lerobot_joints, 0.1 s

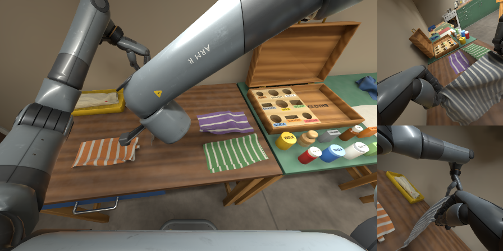R joints 135 33 -106 120 -131 55 -63, 452 130 1073, 37 17 -91, 82 40 41, 0, tips 16 45 124, 24 56 126, 6 48 125, -13 47 121. L joints 60 38 -17 72 84 -99 -37, 654 183 1084, -12 -4 -99, -29 96 0, 0, tips 14 -39 124, 24 -50 125, 6 -49 125, -13 -47 121. Torso joints 668. Base. Head 0 52. Camera 125 0 1416, 62 0 -79, 0 -100 0
{"right_j1.pos": 134.7, "right_j2.pos": 33.2, "right_j3.pos": -105.8, "right_j4.pos": 120.1, "right_j5.pos": -130.5, "right_j6.pos": 54.6, "right_j7.pos": -63.2, "right_grip.pos": 0, "right_thumb_x.pos": 15.8, "right_thumb_y.pos": 45.0, "right_thumb_z.pos": 124.1, "right_index_x.pos": 24.2, "right_index_y.pos": 55.9, "right_index_z.pos": 126.3, "right_middle_x.pos": 5.6, "right_middle_y.pos": 48.3, "right_middle_z.pos": 125.4, "right_ring_x.pos": -12.6, "right_ring_y.pos": 47.2, "right_ring_z.pos": 121.2, "left_j1.pos": 60.0, "left_j2.pos": 38.0, "left_j3.pos": -17.1, "left_j4.pos": 71.7, "left_j5.pos": 84.2, "left_j6.pos": -98.8, "left_j7.pos": -37.5, "left_grip.pos": 0, "left_thumb_x.pos": 14.4, "left_thumb_y.pos": -38.6, "left_thumb_z.pos": 123.8, "left_index_x.pos": 23.7, "left_index_y.pos": -50.1, "left_index_z.pos": 124.8, "left_middle_x.pos": 5.6, "left_middle_y.pos": -49.4, "left_middle_z.pos": 125.4, "left_ring_x.pos": -12.6, "left_ring_y.pos": -47.3, "left_ring_z.pos": 121.2, "t1.pos": 668.2, "forward.pos": 0.0, "left.pos": 0.0, "turn_left.pos": 0.0, "pan.pos": 0.1, "tilt.pos": 52.0}

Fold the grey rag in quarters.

{"right_j1.pos": 133.8, "right_j2.pos": 33.1, "right_j3.pos": -106.4, "right_j4.pos": 120.6, "right_j5.pos": -131.9, "right_j6.pos": 55.2, "right_j7.pos": -62.0, "right_grip.pos": 0, "right_thumb_x.pos": 21.4, "right_thumb_y.pos": 76.1, "right_thumb_z.pos": 110.1, "right_index_x.pos": 22.1, "right_index_y.pos": 34.8, "right_index_z.pos": 117.1, "right_middle_x.pos": 5.6, "right_middle_y.pos": 39.3, "right_middle_z.pos": 120.3, "right_ring_x.pos": -13.0, "right_ring_y.pos": 47.1, "right_ring_z.pos": 121.2, "left_j1.pos": 59.2, "left_j2.pos": 37.2, "left_j3.pos": -17.4, "left_j4.pos": 71.6, "left_j5.pos": 83.6, "left_j6.pos": -97.4, "left_j7.pos": -38.3, "left_grip.pos": 0, "left_thumb_x.pos": 20.5, "left_thumb_y.pos": -68.7, "left_thumb_z.pos": 110.3, "left_index_x.pos": 21.9, "left_index_y.pos": -31.6, "left_index_z.pos": 116.2, "left_middle_x.pos": 5.6, "left_middle_y.pos": -38.6, "left_middle_z.pos": 119.5, "left_ring_x.pos": -13.1, "left_ring_y.pos": -48.0, "left_ring_z.pos": 121.2, "t1.pos": 668.2, "forward.pos": 0.1, "left.pos": 0.0, "turn_left.pos": 0.0, "pan.pos": 0.2, "tilt.pos": 51.9}
